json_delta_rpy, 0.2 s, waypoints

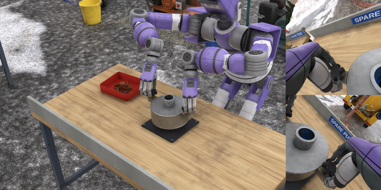R 519 -121 151, 0 0 -100, 93 36 0, 47, tips 15 15 124, 21 77 125, 4 77 126, -13 78 121. L 514 102 151, 0 0 -100, -79 -61 0, 42, tips 15 -17 125, 21 -74 125, 4 -75 125, -12 -75 121. Base. Camera 1634 1051 1200, -56 -62 -55, -70 71 -8

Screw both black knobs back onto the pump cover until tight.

{"right": {"position": {"x": 0.2, "y": 0.5, "z": -1.3}, "rotation": {"roll": 0.2, "pitch": -0.1, "yaw": 0.5}, "grip": 0.40, "thumb": {"thumb_x": 0.0, "thumb_y": 4.0, "thumb_z": 0.0}, "index": {"index_x": 0.0, "index_y": -5.0, "index_z": 0.0}, "middle": {"middle_x": 0.0, "middle_y": -6.1, "middle_z": 0.0}, "ring": {"ring_x": 0.0, "ring_y": -5.1, "ring_z": 0.0}}, "left": {"position": {"x": 0.1, "y": 0.4, "z": -0.2}, "rotation": {"roll": 0.0, "pitch": 0.0, "yaw": -0.1}, "grip": 0.36, "thumb": {"thumb_x": 0.0, "thumb_y": -4.0, "thumb_z": 0.0}, "index": {"index_x": 0.0, "index_y": 4.9, "index_z": 0.0}, "middle": {"middle_x": 0.0, "middle_y": 2.5, "middle_z": -0.5}, "ring": {"ring_x": 0.0, "ring_y": 5.0, "ring_z": 0.0}}, "base": {"forward": -0.1, "left": 0.1, "turn_left": 0.0}}
